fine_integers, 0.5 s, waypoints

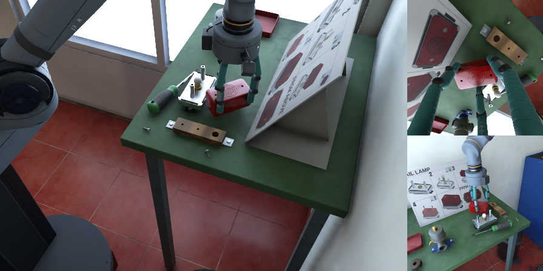R 490 381 58, 0 0 -100, -24 -97 0, 78. Camera 660 -262 706, -22 60 -77, 93 36 1
49032,38109,5819,31171,-3799,-57,7832

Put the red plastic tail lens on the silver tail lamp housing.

47045,38643,11949,29700,-10405,23,7370
